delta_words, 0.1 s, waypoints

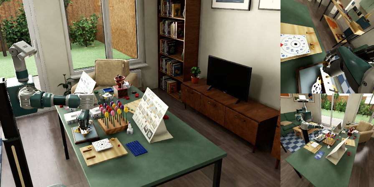R -434 911 1593, 0 100 0, -38 0 -93, 15, tips 15 31 124, 23 62 125, 6 62 125, -10 43 56, -22 42 51. Base. Camera 1787, -1 38 92, 100 4 0

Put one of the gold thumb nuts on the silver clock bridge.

R left 10 down 1 away 6 ccw 5 close 14t500511497i499496499m500496498r500500500l501499501 B500499500
